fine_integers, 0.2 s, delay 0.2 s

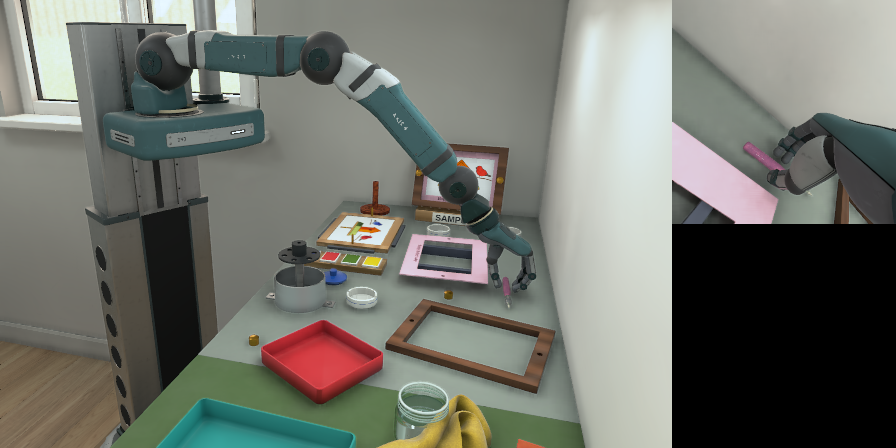R 660 409 24, -2 3 -100, 87 50 0, 19, tips 15 30 124, 24 64 126, 6 64 125. Base. Camera 1138 -538 507, -68 65 -34, 69 72 0
65974,40876,2375,-15538,-26927,-297,1929,1488,2968,12445,2380,6410,12553,621,6383,12511,0,0,0

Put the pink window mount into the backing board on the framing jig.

63808,42114,7176,-15369,-26925,-714,5125,1488,1368,12445,2380,8010,12553,621,8083,12511,-7,0,5
